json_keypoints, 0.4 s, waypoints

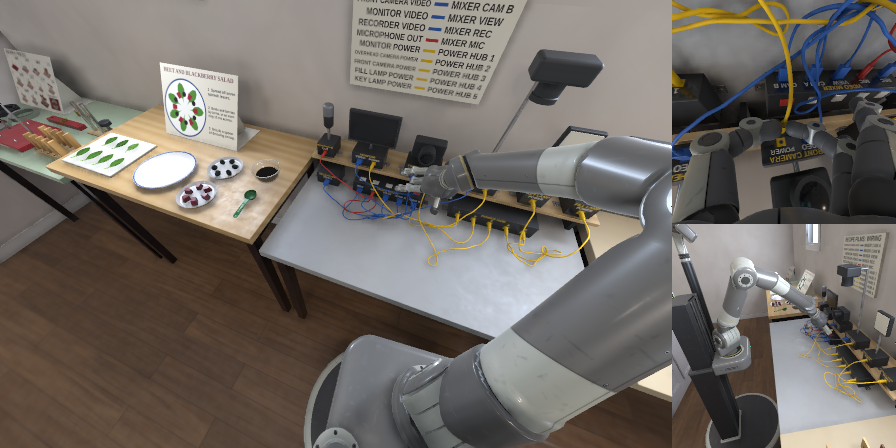R 695 39 117, 59 17 -79, 0 98 21, 4, tips 0 -15 158, 30 94 177, 0 12 162, -30 94 177. Base. Head 16 52. Camera 12 178 701, 59 17 -79, 28 -96 0
{"arm": {"points": [624.3, 18.5, 212.1, 694.7, 27.0, 114.5, 694.8, 50.2, 119.5], "thumb": [0.0, -14.7, 157.5], "index": [30.3, 93.9, 176.9], "middle": [0.0, 12.3, 161.8], "ring": [-30.3, 93.9, 176.8]}, "base": [0.0, 0.0, 0.000], "head": [0.281, 0.906]}

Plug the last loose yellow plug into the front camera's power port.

{"arm": {"points": [632.9, 22.5, 218.0, 704.1, 28.0, 121.0, 703.6, 47.8, 123.9], "thumb": [0.0, -5.3, 152.0], "index": [30.3, 94.2, 176.8], "middle": [0.0, -5.4, 150.9], "ring": [-30.3, 93.2, 176.8]}, "base": [0.1, 0.0, 0.000], "head": [0.282, 0.906]}
